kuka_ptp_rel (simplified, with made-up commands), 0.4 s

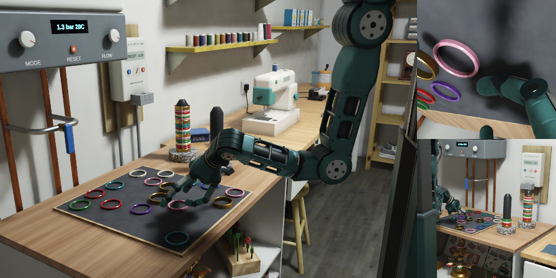R joints -18 1 109 -45 -84 -88, 491 43 38, 45 7 -89, -33 94 -9, 95, tips 0 -81 152, -2 -1 144, -73 42 153. Torso joints 684. Base. Camera 224 960 523, 21 -93 -30, -98 -22 0

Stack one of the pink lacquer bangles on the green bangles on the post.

PTP_REL {A1 -0.05, A2 2.46, A3 -7.29, A4 -0.29, A5 3.37, A6 3.15}
GRIP(94.9)
